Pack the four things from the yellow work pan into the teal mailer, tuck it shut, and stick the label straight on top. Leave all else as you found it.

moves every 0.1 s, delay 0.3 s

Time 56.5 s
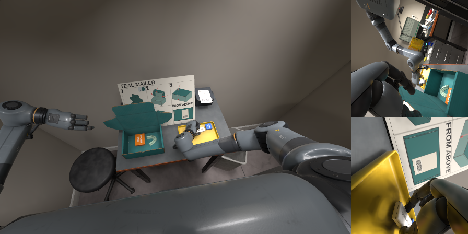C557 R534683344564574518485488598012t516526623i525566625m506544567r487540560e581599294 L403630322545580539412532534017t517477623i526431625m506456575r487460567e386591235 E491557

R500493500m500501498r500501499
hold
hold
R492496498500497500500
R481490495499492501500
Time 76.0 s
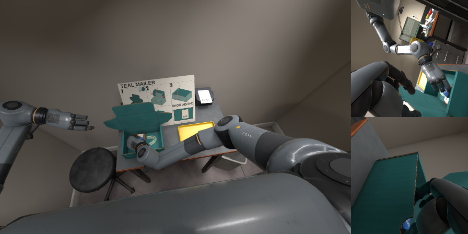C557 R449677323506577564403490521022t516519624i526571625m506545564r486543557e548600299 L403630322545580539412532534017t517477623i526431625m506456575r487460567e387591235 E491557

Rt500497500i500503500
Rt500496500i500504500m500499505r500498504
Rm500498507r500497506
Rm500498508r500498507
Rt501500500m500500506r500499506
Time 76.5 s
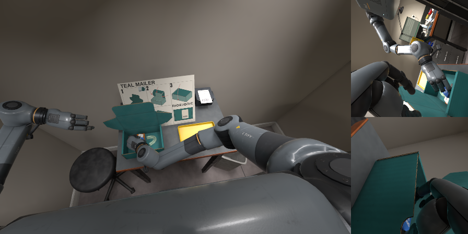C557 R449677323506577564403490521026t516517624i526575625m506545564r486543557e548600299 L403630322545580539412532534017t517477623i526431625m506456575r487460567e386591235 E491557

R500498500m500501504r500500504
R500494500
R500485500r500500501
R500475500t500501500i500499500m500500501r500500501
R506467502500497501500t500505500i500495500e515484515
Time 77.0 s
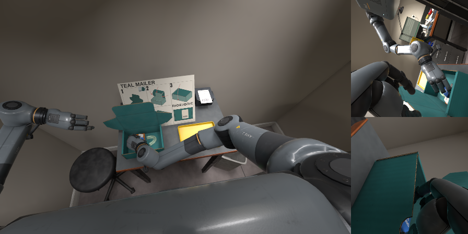C557 R449676323506577564403490521029t517515624i526577625m506544574r487540566e548600299 L403630322545580539412532534017t517477623i526431625m506456575r487460567e386591235 E491557

R515462505499493501500e528476521
R528463511497487503500t500505500i500495500e546467523
R542467517496481505500t500504500i500495500e563459519
R551468521495476506500t500504500
R553467520494474506500t500504499i500496499r500500499
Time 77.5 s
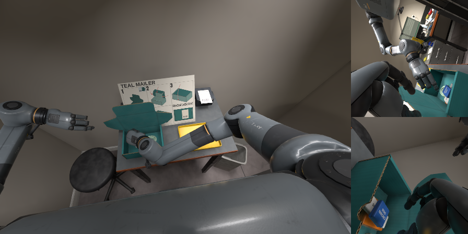C557 R455659325498578563401488511022t517520624i526572625m506544575r487540567e562590308 L403630322545580539412533534017t517477623i526431625m506456575r487460567e387591235 E491557

R551464519494473506500t500502500i500499500r500501500 L502499502
R548461518494473506500t500503499i500496499r500500499 L504500504
R545461518494474506500t500508498i499492498m500500497r500500498 L509501509
R543463519494474506500t500499500i500501500m500500501r500499500 L515502516
R534472520495478505500m500500501r500500501 L518501520
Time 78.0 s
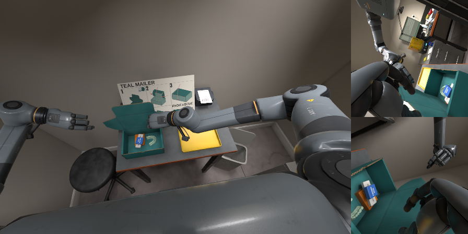C557 R477643334467581549406479472015t517524623i525568625m506544575r487541566e591573307 L404630323545580539412532534017t517477623i526431625m506456575r487460567e386591235 E491557

R520486523496484504500 L518501521500501501500
R506499521497490502500t500498501 L515501517
R496507515498495501500 L510501512
R494508508 L505501505
L502500501
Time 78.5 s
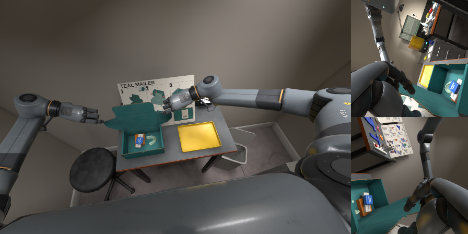C557 R493629344446580524426468441016t517524623i525568624m506544575r487540567e601568301 L413630333545581539412532535017t517477623i526431625m506456575r487460567e389593243 E491557

hold
hold
hold
hold
hold
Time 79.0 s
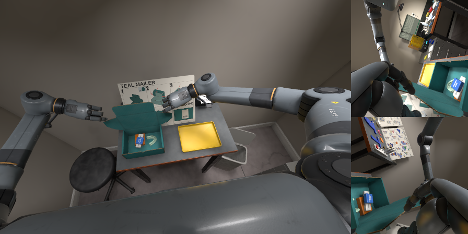C557 R492631346445580523427468440016t517523624i525568625m506544575r487540567e599570303 L414631334545581539412532535017t517477623i526431625m506456575r487460567e390593245 E491557

R499500500 Le493491499
Le486482498
Le484477499
L500500499e485476500
Le487476501
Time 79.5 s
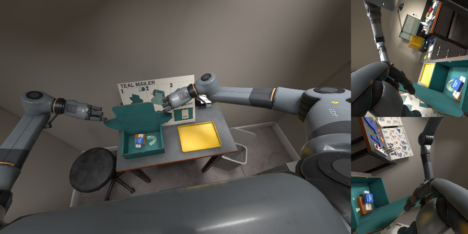C557 R492631346445581523427468440016t517523624i525568625m506544575r487540567e599570303 L414631334544581539412532535017t517477623i526431625m506456575r487460567e387590245 E491557

Le488477502
Le489477503
L500500499e491477504
Le492476505
L499500499e494479505
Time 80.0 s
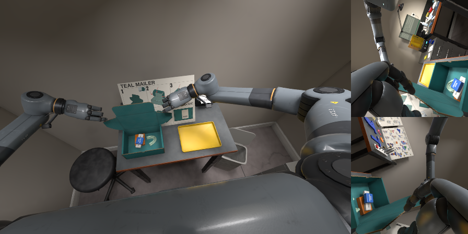C557 R492631346445581523427468440016t517523624i525568625m506544575r487540567e599570302 L415631334544581539412532535017t517477623i526431625m506456575r487460567e381579245 E491557

Le497489502
hold
hold
hold
R499502500t500498500i500503501 L500503500t500502500i500498500
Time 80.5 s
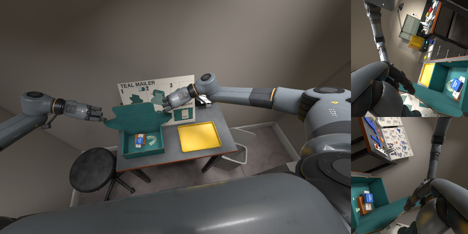C557 R492631346445581523427468440016t517523624i525568625m506544575r487540567e599570302 L414631334544581539412532535017t517477623i526431625m506456575r487460567e377569247 E491557

R498504501 L501507500500499499500
R496509501i500502500 L502512500
R494512501 L502515499
R493514500501499500500 L503517500499500500500
R494515500501500500500 L504517500499499500500
R495515498500502500500 L505515500500497500500
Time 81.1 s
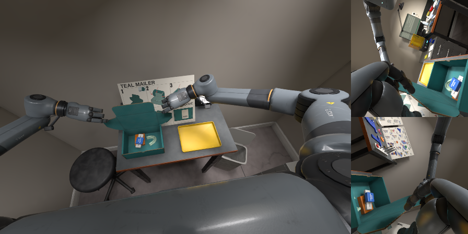C557 R490635346445581523427467440019t517522624i526571625m506544575r487540567e596573303 L415635334545580539412532535020t517479623i526429625m506456575r487460567e378572248 E491557

R497512498499506500500 L505512499500494500500
R498507497499510500500 L505507498499490499500
R498503496499514500500 L504502497499486499500
R499502495498517501500 L503501495499483499500
R499501494497518501500 L503500495498482498500
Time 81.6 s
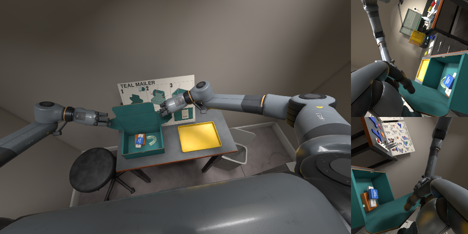C557 R487641346447581527423467446019t517522624i526571625m506544575r487540567e595577301 L417642334542580542410534526020t517479623i526429625m506456575r487460567e379575245 E491557

R500501493497518501500 L503500494497482497500t500499500
R499500493497518502500 L503500493497482497500
R499501493496518502500 L504500493497482497500
R499501492495518502500 L505499493497482497500
R498501492495518502500 L505499494497483497500
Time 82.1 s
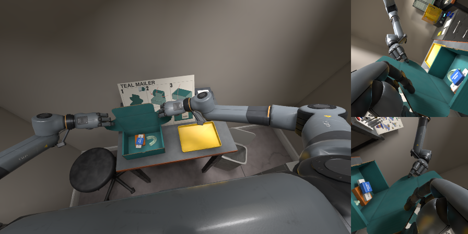C557 R487642344455581537411464472020t516521624i526571625m506544575r487540567e600579296 L418643332531581549407537498020t517479623i526429625m506456575r487460567e377574236 E491557

R497501492495517502500 L505500494496483496500t501498500
R497501493495517502500t502501499 L506500495496483495500
R496501493495517502500 L507500496496482495500t502497500
R495501493495517502500t503501500 L507499496496482496500
R495501493494518503500 L508499496496482496500
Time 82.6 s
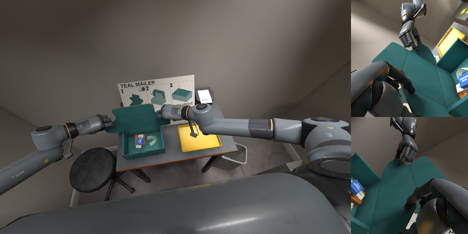C557 R486642340466584543409459508020t516521624i526571625m506544575r487540567e603586287 L420643329519584551417541463021t516480624i526429625m506456575r487460567e377572221 E491557

R495501493494518503500t502501500 L508499497496483496500t502496500i500499500
R494501493495518502500t501506499i500495499m500500499r500500499 L508499497496483496500t502496500
R493501494495517502500t500510498i499490498m500500497r500500497 L508499498496482496500
R492501495495517503500t500500501i500501500m500501500r500500501 L508500498496482496500t502497500
R492500495496517503500m500500501r500500501 L508499498497483495500
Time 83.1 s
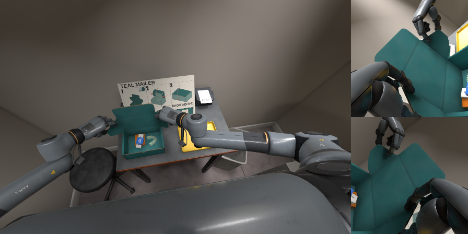C557 R485642337476587543418458538020t517521623i526571625m506544575r487540567e601593282 L422643327510587549434543438020t516479624i526429625m506456575r487460567e379575213 E491557

R492500495496516502500t501499501i500502501 L509499499497484496500t501498500i500502500
R492500495496512501500t501505500i500497501 L509499499497488497500t500499500i500505500
R491500496497507500500t501507500 L509499499497493499500
R491500496497499499500t501506500i500495500 L509499499497500501500t500500499i500505500
R492500497498493497500t501505500i500494500 L508499500497506502500t501500500i500505500
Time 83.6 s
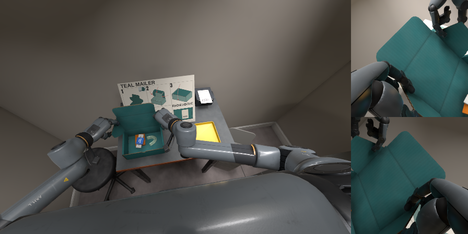C557 R482642335485590541435459565017t516523624i526569625m506544575r487540566e593604276 L426643325502590544460541418018t517478624i526429625m506456575r487460567e386584205 E491557

R493500497499491495500t501505500i500494500 L508500500497510504500t501499500i500505500
R493499497499490495500t501506500i500495500e501489519 L507500499497510505500t501499500i500505500
R494499498500490494500t501501500i500494500 L506500499498510506500i500505500
R495499498501490494500i500494500 L505500499499510506500i500505500
R496499498503490494500i500494499 L504499499501510506500i500505500
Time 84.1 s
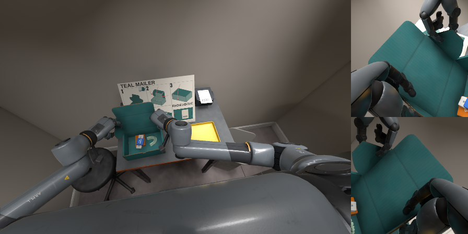C557 R478642332487592537429465562007t516529624i525561625m506544575r487540566e590605279 L430643324501592539453535419016t516479624i525437625m506456575r487460567e383581209 E491557

R497499497504490495500t501503499i499494499 L503500498502509506500i500505500
R498500497505491496500t502513497i499491496m500500499r500500499 L502500498504509506500i500505500
R499500497506491497500t503523493i499484492m500500497r500500497 L502500498505509505500i500506500
R500500499505493498500t504528490i499480488 L501500498504507504500t501493499i500505498m500500499
R499499499503496499500t503520492i499485492m500500497r500500497 L501500499502504503500t502483497i499513494m500500497r500500498
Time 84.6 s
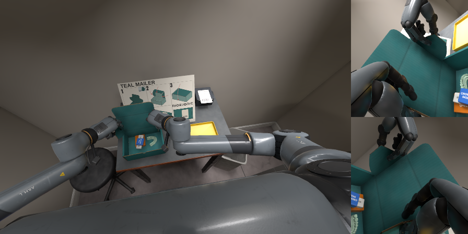C557 R476642331490591540415471545000t516530624i524551624m506544575r487540566e590599287 L432643324497591541434529431013t516480624i524445625m506456575r487460567e378572216 E491557

R499500499501498499500t503512496i499492496m500500497r500500497 Lt503474493i499519488r500500497
Rt503510497i499493497m500500497 Lt503475492i499517489m500500497
Rm500500497r500500497 Lt502481494i499512493m500500497r500500497
Rt503511496i499491496m500500497r500500497 Lt502491498i499505498m500500497r500500497
Rt503513496i499490495m500500497 Lt502495499i500502500m500500497
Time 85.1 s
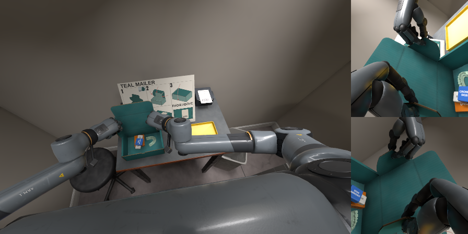C557 R476642331490589544411472537000t515536623i524548622m506544570r487541562e591597288 L433643323496589545428529436000t516469622i523457620m506456573r487459565e377572216 E491557

R500500500501500500500t503514496i499489495m500500497r500501497 L501500499501500500500i500503499m500500497r500500497
R499501498503501501500m500500497 L503501498503499500500t502492499i499506499m500500497
R498503495505502501500t503515495i499488494 L505503497506498500500t502491498i499507498m500500497r500500497
R497506491510503502500t504517494i499487493m500501498r500501499 L507505494510496501500t502489498i499509497m500500497r500499497
R497509489514503503500t505519493i499484492e495519474 L508508491514495502500t503486496i499511494m500500497
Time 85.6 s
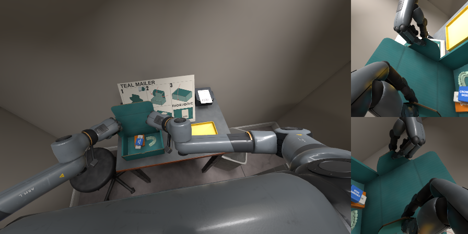C557 R476642331490589545411471537000t516536623i524548623m506544566r487541558e591597288 L433643323496589546428529437000t516469622i523455622m506456568r487459560e378572216 E491557

R499512486516502503500t505522491i499482490e497519471 L507511488517496503500t504484495i499513493m500499498
R501514485518502503500t505524490i498481489r500501500e498517471 L505513486518497503500t504480494i499514492r500499499
R502517485519501503500e499513474 L504515486519498503500t505478492i499516490m500499499
R503518486519499503500e498508482 L503516486519500504500t505477492i499518489r500499499
R503520487519498503500e498505492 L503517487519501504500t505475491i498520487
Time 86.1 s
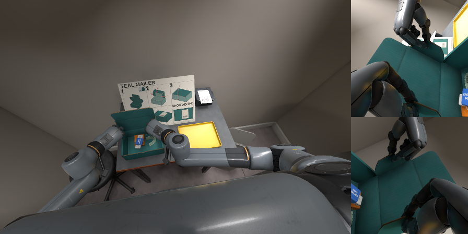C557 R475645327488576564415459533000t515536623i524547623m506545563r486542556e590606278 L436646320490576564431542440000t516469623i523457622m506455564r487458557e396592198 E491557

R503521488519498502500e495503500 L502518488519502504500
R503521491518497500500 L501518490518503506500
R504520493517495499500 L499517491517505507500
R505517495515492496500 L498515492514507508500
R506514496512491494500t507522491i498480488 L497512494510508509500
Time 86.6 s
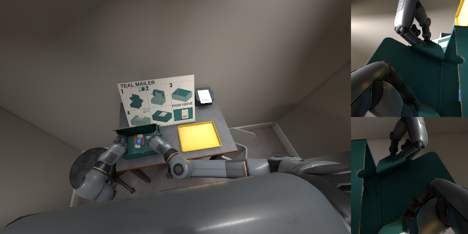C557 R476653319484549586417446515000t514537622i524547623m506545563r486543557e588610270 L436654312486549586427554457000t515468623i523457622m506455563r486457556e433606184 E491557

R506509499508492494500 L497508496505508508500
R504506500505494495500 L498504498502506506500
L499502499
hold
Lt506476491i498521487
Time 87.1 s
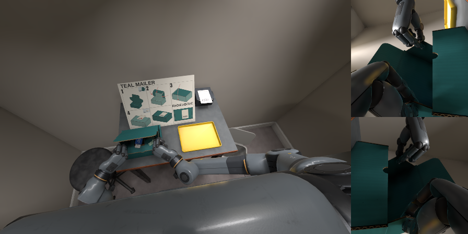C557 R479658316474530592413451492000t515537623i524547623m506545563r486543557e588608275 L435660309492530595416549477000t515468623i523457622m506455563r486457556e436610187 E491557

hold
Rt506517494i499485492
R501501501t502506498i500495497
R502501501t500499500i500501500
R504501501t500499500i500501500
R505500501t500498500i500501500
R505499499t501498500i500502500
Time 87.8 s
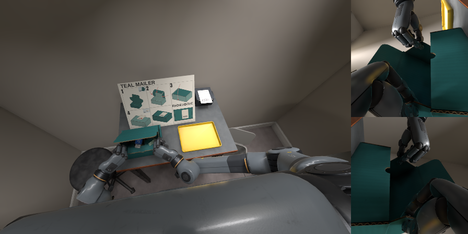C557 R479659316474530592413452491000t515536623i524548623m506545563r486543557e588607276 L435660309492530595415548478000t515468623i523457622m506455563r486457556e435610188 E491557

R505499496t501495500i501508500m500500502r500499502 Lt506483495i499515492
R505497490t502491500i501513501m500499505r500499505 L500500500t506490498i499509496
R505494484t502497500i501508501m500498507r500499505
R505493480501498497500t502494501i501509502m500499507r500499505 Lt506486496i499511494
R503493480502495493500t501495500i501509501m500500506r500499505 Lt506483495i499513493
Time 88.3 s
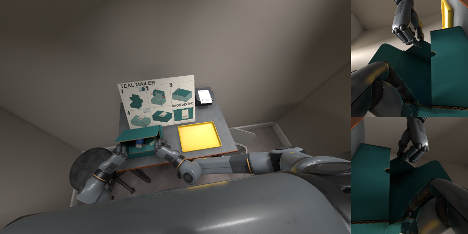C557 R481659315474530592413452491001t515531623i524553623m506545564r487542558e590606275 L435660309492530595415548478000t515468623i523457622m506455563r486457556e435610188 E491557

R501495484504491487500t501496501r500499504 Lt506480494i499515491
R500496489506487482500t500498500m500500503r500499503 Lt506478493i498518489
R499496493508484478500 Lt506476491i498521487
R498495495508483476500m500500501 Lt506484495i499515492
R498495495508483476500 Lt506490497i499509495
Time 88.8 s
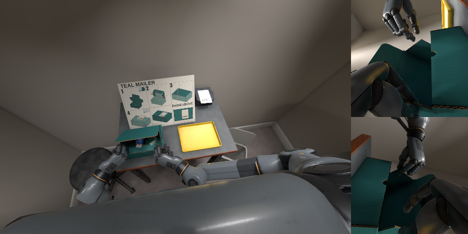C557 R483655306469530590408466480016t517523624i525568625m506544574r487541565e596604273 L435660309492530595415548478000t516468623i523457622m506455563r486457556e435610188 E491557

R499493495507482477500 Lt506489497i499511494
R501486497506479481500 Lt506486496i499513493
R503478501504476485500 Lt506483495i499516492
R504472505501476490500e515471514 Lt506485495i499514492
R505470507499477494500e516488490 Lt505490497i499510495
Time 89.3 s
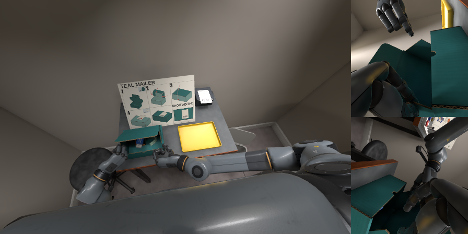C557 R482653302455533583414510449016t517523623i526569625m506543575r487540566e602596277 L435660309492530595415548478000t516469623i523456622m506455563r486457556e435610188 E491557

R507469508499476495500 Lt506487497i499512494
R508466509499473494500 Lt506484495i499514492
R506464509500471495500
R503470508504472495500 Lt506489497i499510495
R499480505509475496500
